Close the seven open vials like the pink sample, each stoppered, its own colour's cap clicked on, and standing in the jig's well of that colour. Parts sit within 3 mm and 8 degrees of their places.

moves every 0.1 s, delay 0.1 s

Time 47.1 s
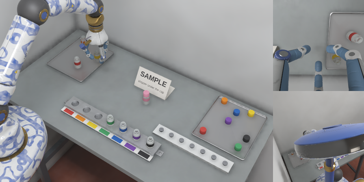C545 R454753551499600499456500590042t500471647i525514647m475515647e416654490

R491509549
R493510539
R495509527
R498505514
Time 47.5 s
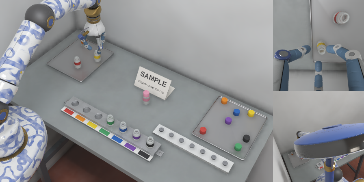C545 R450758573499600499456501590042t500471647i525514647m475515647e415669502

R500502505
hold
hold
hold
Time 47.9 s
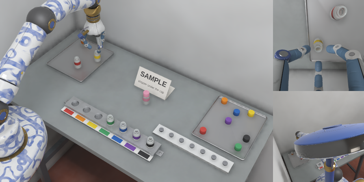C545 R449759575500600500456500590042t500471647i525514647m475515647e415674505

R501511499
R501523499t500501500i499500500
R500527500t500505498i495497498m505497498
R500523500t500502500i498499500m502499500
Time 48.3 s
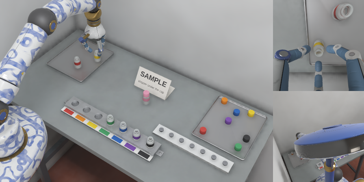C545 R449765575499600500456500590041t500472647i525514647m475514647e416675505

R500513500t500505498i495497498m505497498
R500505499t500499501i501501501m499500501
hold
R500499500t500501501i500500501m500500501
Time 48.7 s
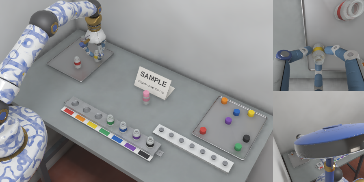C545 R449770575500600500456500590033t500475646i521512645m479512645e416678506

Rt500507500i494496500m506497500
Rt500504500i497498500m503499500
Rt500505498i494496498m506497498
Rt500508496i490494495m510494495
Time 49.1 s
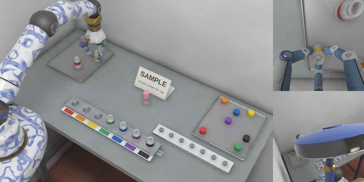C545 R449770575500600500456500590028t500478647i519511647m481511646e416678506

Rt500507497i491495496m508495496
Rt500507497i491494495m508495496
Rt500507497i490494495m509495496
hold
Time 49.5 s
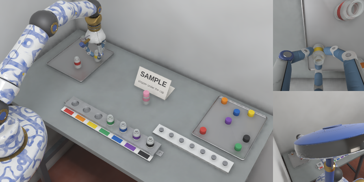C545 R449770575500600500456500590025t500479646i518511646m483510645e416678506

Ri491494496
hold
R500498499
R500489498
R500478494
R501470482
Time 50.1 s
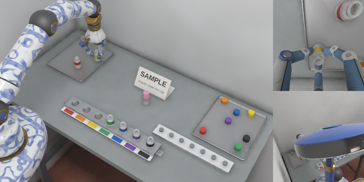C545 R449768575500600500456500590025t500479646i518511646m483510645e416677506

R503468469
R504475457t500508497i490493495
R504485450t500509496i488492494m511494495
R504494448t500511496i487491493m513493494
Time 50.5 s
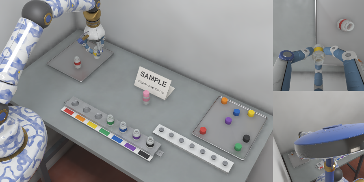C545 R451756563500600501456499590025t500479646i518511646m483510645e415661496

R504499447t500511495i486490492
R504502447
R504504446i486491493
R504504447
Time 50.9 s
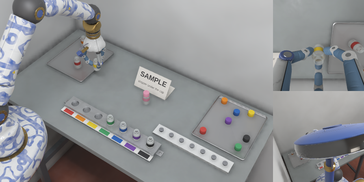C545 R452755543500600501456499590024t500480646i518510646m483510645e415647483

R504504447
R504504447
R504504448t500510496i488491494m511494495
R504505449t500511496i486490493m513493494
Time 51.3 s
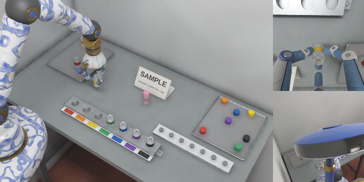C545 R455757521500600501456499590024t500480646i518510646m483510645e415640472

R504505450t500511495
R503505451
R503506454t500510496i487492494m511493495
R502508464t500511495i486491492m512492493
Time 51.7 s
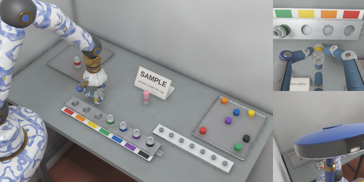C545 R457759496500600501456499590024t500480646i518510646m484510645e415635462

R502508476t500509496i488492494m510494495
R501505488t500508497i490493495m508495496
Rt500507497
hold
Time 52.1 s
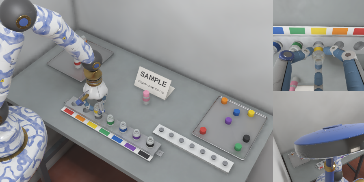C545 R458762485500600501456499590025t500479646i518510646m483510645e416635457

Ri491494496
R500500500
hold
hold
R500507501
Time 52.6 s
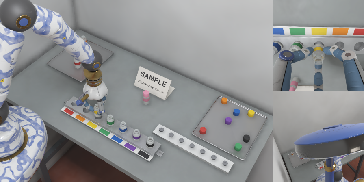C545 R458762484500600500456500590025t500479646i518510646m483509645e416635458

R500514501
R500516501
R500513500
R499507500
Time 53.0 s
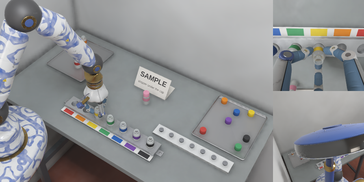C545 R458766485500600500456500590025t500479646i518510646m483509645e419637460

hold
R500500500
hold
hold
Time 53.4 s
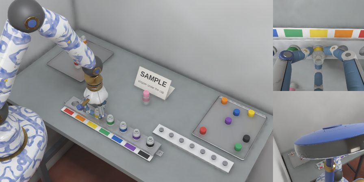C545 R458769485500600500456500590025t500479646i518510646m483510645e420638461

hold
Rt500504499i495496498m504498499
Rt500501500i499500500m501500500
Rt500499500i501500500m499500500
R500500500t500498500i501501500m499501500
Rt500498500i502501500m498501500
Rt500497500i502501500m498501500
Rt500495500i505503500m495503500
R500498500m495503500e496499502
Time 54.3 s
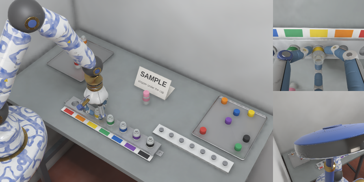C545 R458769485500600500456500590032t500475646i521512646m480511646e420638461

R500488500
R500475500t500498500
R499461502t500499500m498501500
R498454508
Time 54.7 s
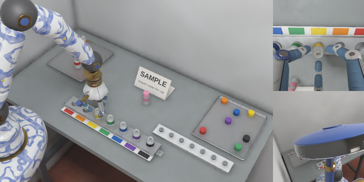C545 R458762485500600500456500590041t500471646i525514646m476514646e416635459

R495459522500500500500
R493470536501500500500
R491485547502500500500
R489498552502500500500
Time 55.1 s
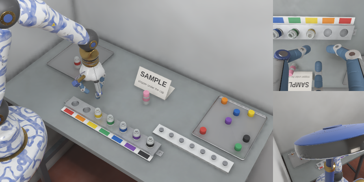C545 R455746496501600501456499590042t500471646i525514646m475514646e407630455

R488504554502500500500
R489505554503500499500
R489505553504500499500
R488506553504500499500
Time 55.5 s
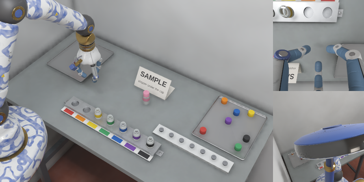C545 R451747516501600503456498590042t500471646i525514646m475514646e408634465

R489506553504500499500
R489505553504500499500
R489505553504500499500
R488506553504500499500
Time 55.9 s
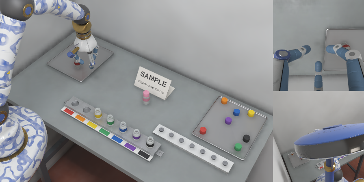C545 R445749539502600508456494590042t500471646i525514646m475514646e409640477

R488506553504500498500
R489505554504500498500
R489505554504500499500
R489506553504500499500
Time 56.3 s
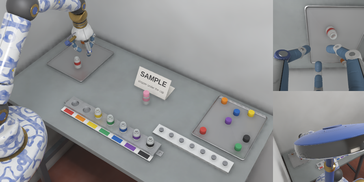C545 R439752565504599512456491589042t500471646i525514646m475514646e409649489

R489506553
R489506552503499499500
R490508551504499499500
R491508548
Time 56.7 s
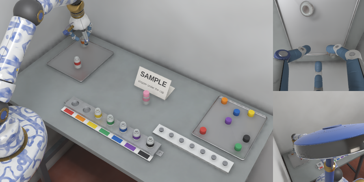C545 R434754585504599515455489589042t500471646i525514646m475514646e407664503

R493509538503500499500
R495509526
R499505513
R500502505
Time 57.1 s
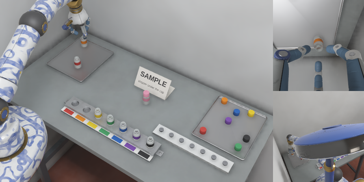C545 R430758602505598518455486588042t500471646i525514646m475514646e405683512

hold
hold
hold
R501512500
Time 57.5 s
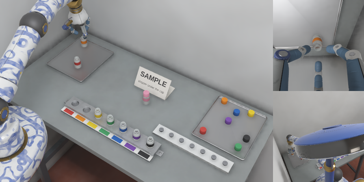C545 R430759602505598519455486588042t500471646i525514646m475514646e405685513

R501523500t500502500i498499500m501499500
R501527501t500503499i497499499m502499499
R500523500t500507498i492495497m508496498
R500514500t500501500i499500500m500500501
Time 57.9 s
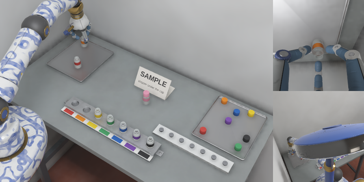C545 R431768602505598518455486588038t500473646i523513646m476514646e405688514

R500504500t500504499i495497499m505497499
Rt500497502i503502502m498501502
Rt500500501i500500501m501500501
Rt500505501i496498501m504498501
Rt500504500i499499500m502499500
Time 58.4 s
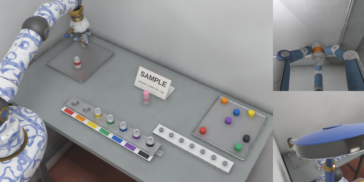C545 R431770602505598519455486588034t500475647i521512646m478512646e405690514

Rt500505498i494497498m506496497
Rt500508496i489494494m511493494
Rt500512494i484491491m516490491
Ri485491492m515492493
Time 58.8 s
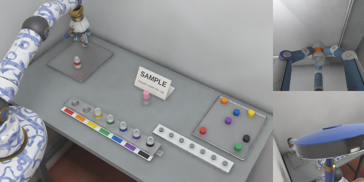C545 R431770602505598519455486588026t500479646i518511646m482510645e405690514

Ri486492493
hold
hold
R501488497
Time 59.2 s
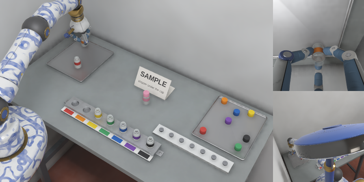C545 R431770602505598519455486588025t500480645i518510645m482510645e405690514

R501475493
R502467479
R504467465
R506475453499500500500
